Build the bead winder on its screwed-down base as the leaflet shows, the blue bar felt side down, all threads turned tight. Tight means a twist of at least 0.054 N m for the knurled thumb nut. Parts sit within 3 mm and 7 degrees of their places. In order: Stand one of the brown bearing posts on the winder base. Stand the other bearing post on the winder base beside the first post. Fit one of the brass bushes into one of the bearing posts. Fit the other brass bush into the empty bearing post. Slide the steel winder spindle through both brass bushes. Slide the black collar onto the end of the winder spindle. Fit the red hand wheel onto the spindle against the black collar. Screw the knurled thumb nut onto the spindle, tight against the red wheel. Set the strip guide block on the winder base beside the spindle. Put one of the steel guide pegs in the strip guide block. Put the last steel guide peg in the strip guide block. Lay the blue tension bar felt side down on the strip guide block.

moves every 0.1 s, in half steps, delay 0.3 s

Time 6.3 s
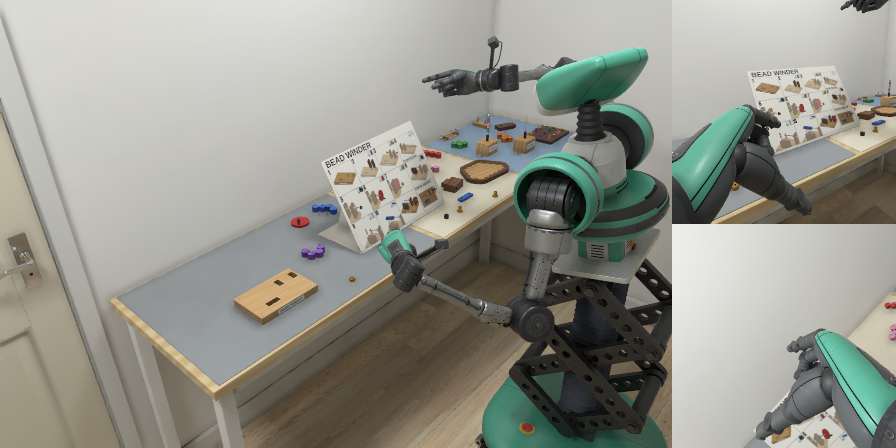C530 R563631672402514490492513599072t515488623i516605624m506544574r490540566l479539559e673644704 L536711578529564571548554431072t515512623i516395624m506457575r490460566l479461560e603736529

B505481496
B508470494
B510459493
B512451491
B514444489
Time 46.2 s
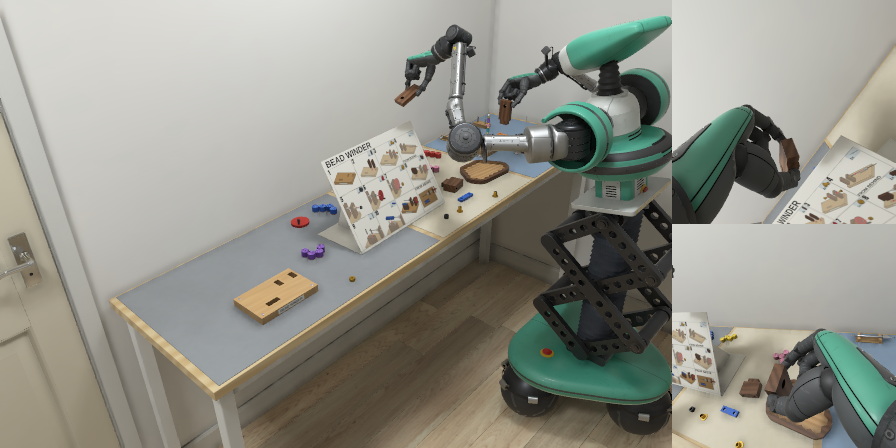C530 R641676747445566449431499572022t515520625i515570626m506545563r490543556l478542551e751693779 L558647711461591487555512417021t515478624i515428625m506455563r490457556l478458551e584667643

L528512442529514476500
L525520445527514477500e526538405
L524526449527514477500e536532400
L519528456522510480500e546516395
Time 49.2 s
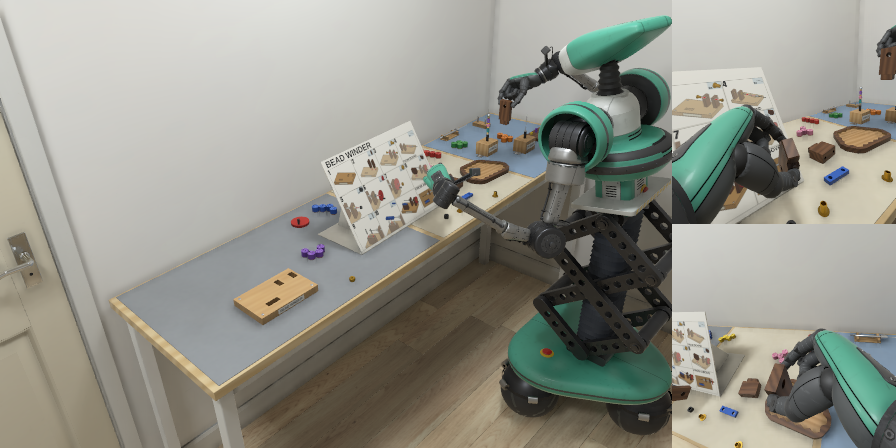C530 R641676747446567449431499573022t515520625i515570626m506545563r490543556l478542551e751692779 L579711671536564567541554426021t515478624i515428625m506455563r490457556l478458551e640736617

B497519500
B497523500
B497527500
B496531500
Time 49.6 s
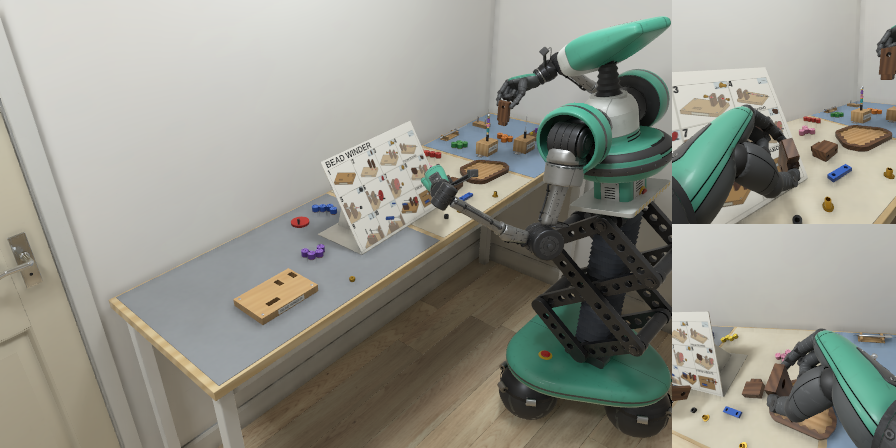C530 R638676743446567449431499573022t515520625i515570626m506545563r490543556l478542551e749692776 L576711668536565567541554426021t515478624i515428625m506455563r490457556l478458551e638736615

B495534500
B495538500
B494541500
B494545500
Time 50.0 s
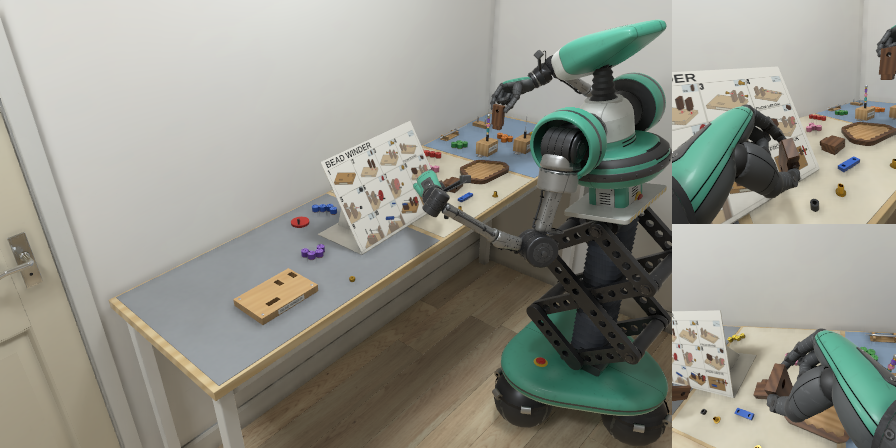C530 R631676734446567449431499573022t515520625i515570626m506545563r490543556l478542551e742692768 L569711659536565567541554426021t515478624i515428625m506455563r490457556l478458551e631736606

B493548500
B493551500
B493553500
B493555500
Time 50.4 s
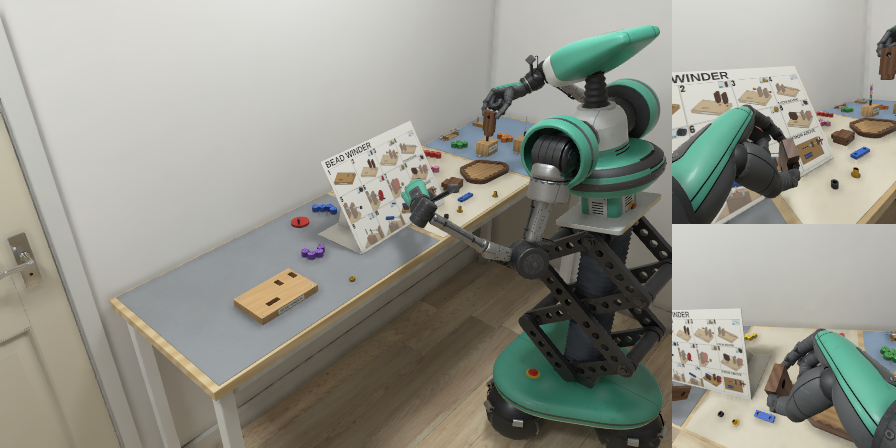C530 R620676721445567449431499573022t515520625i515570626m506545563r490543556l478542551e731692755 L558711645536565567541554426021t515478624i515428625m506455563r490457556l478458551e620736593

B492557500
B492559500
B492561500
B491562500
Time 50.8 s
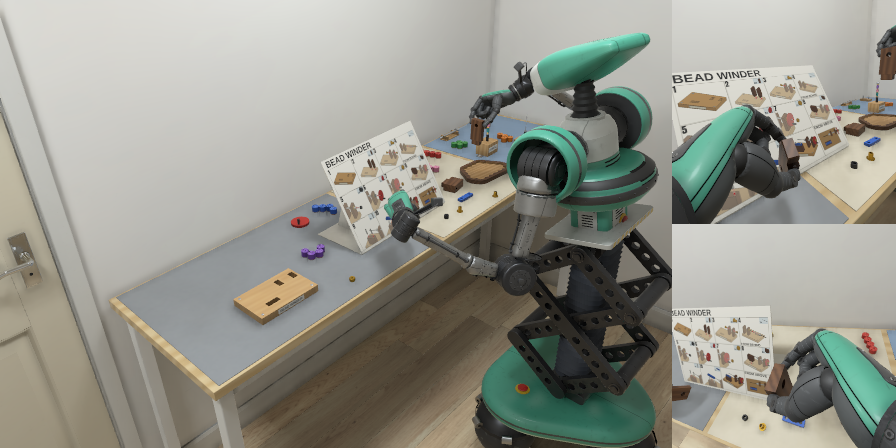C530 R606676703446567449431499573022t515520625i515570626m506545563r490543556l478542551e717692738 L543711628536564567541554426021t515478624i515428625m506455563r490457556l478458551e606736576

B491562500
B491563500
B492563500
Rt501515497 B491563500
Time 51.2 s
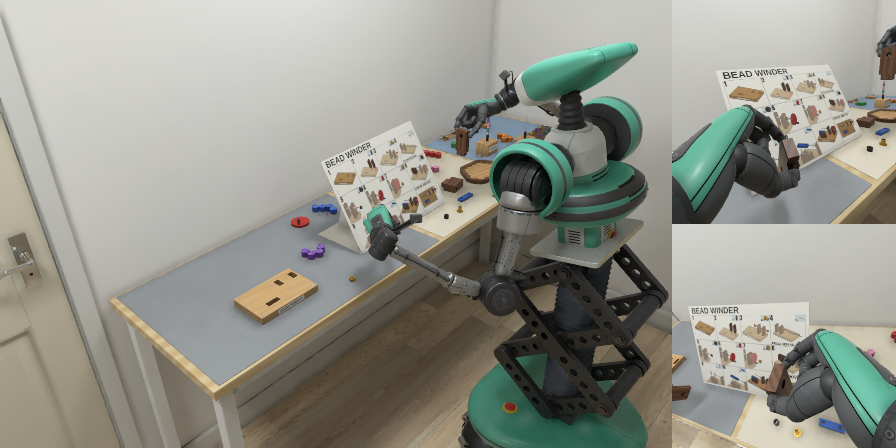C530 R590676683446567449431499573022t515520625i515570626m506545563r490543556l478542551e702692718 L527711608536564567541554426021t515478624i515428625m506455563r490457556l478458551e591736556

B492563500
B491562500
B492561500
B492559500
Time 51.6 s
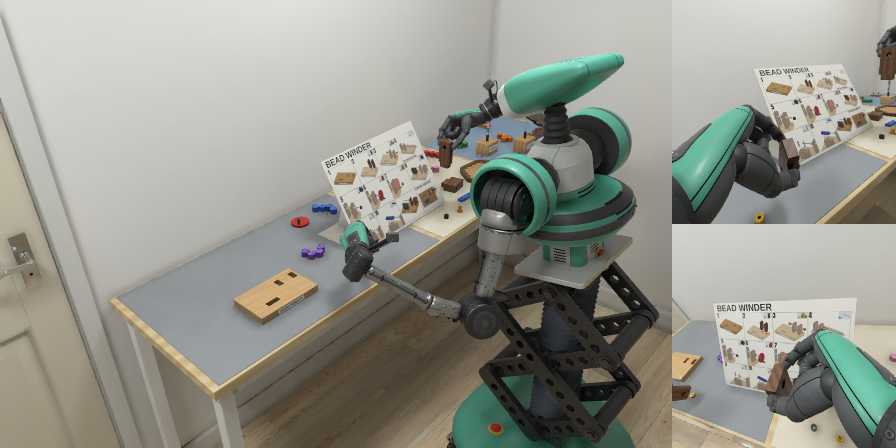C530 R573676663446567449431499573022t515520625i515570626m506545563r490543556l478542551e685692698 L511711587536564567541554426021t515478624i515428625m506455563r490457556l478458551e574736536

B492558500
B492556500
B493554500
B493551500
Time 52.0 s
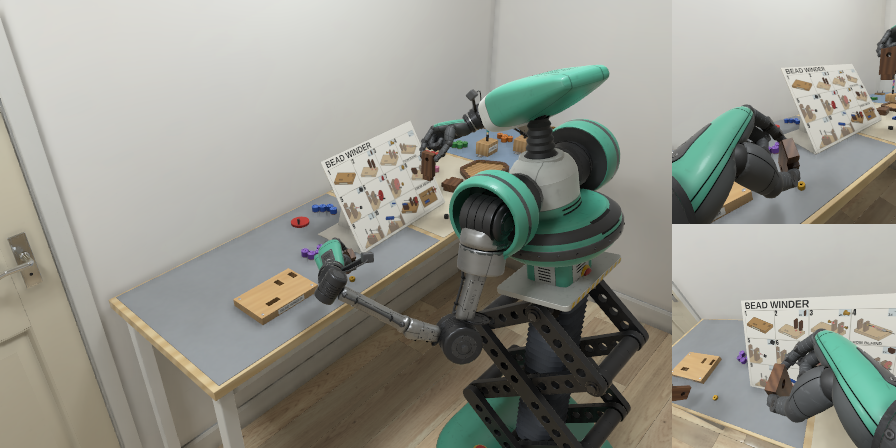C530 R557676643446567449431499573022t515520625i515570626m506545563r490543556l478542551e669692678 L495711567536564567541554426021t515478624i515428625m506455563r490457556l478458551e558736516

B493549500
B494546500
B494543500
B495539501
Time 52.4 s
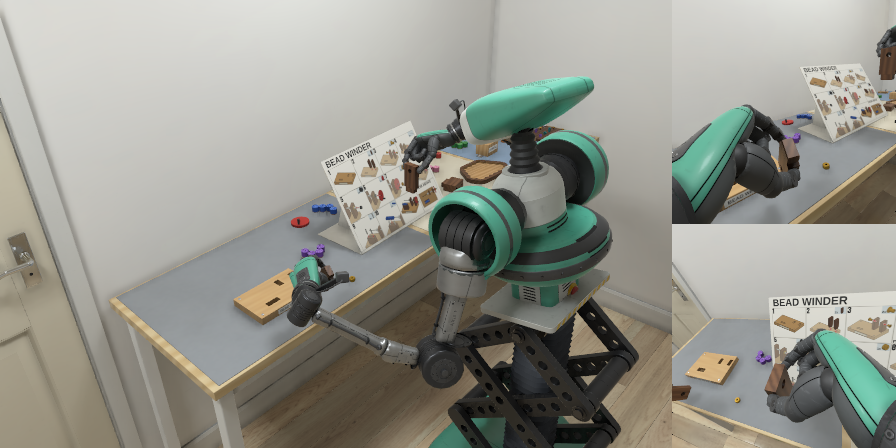C530 R543676625446567449431499573022t515520625i515570626m506545563r490543556l478542551e655692660 L481711550537564567541554426021t515478624i515428625m506455563r490457556l478458551e544736498

B495536500
B496532500
B496528500
B497524500
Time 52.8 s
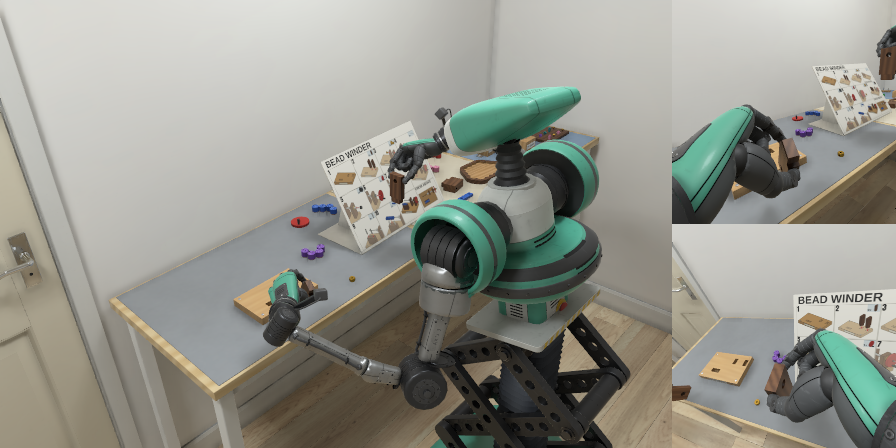C530 R532676611446567449431499572022t515520625i515570626m506545563r490543556l478542551e643692646 L470711536536564567541554426021t515478624i515428625m506455563r490457556l478458551e533736484

B497520500
B498515500
B498511500
B499507500
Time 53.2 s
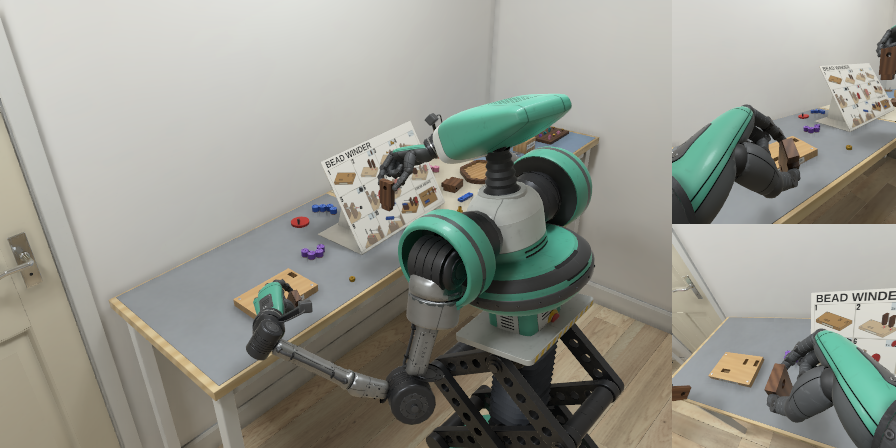C530 R525676603446567449431499573022t515520625i515570626m506545563r490543556l478542551e636692636 L463711527536564567541554426021t515478624i515428625m506455563r490457556l478458551e525736474

hold
hold
hold
R475512500
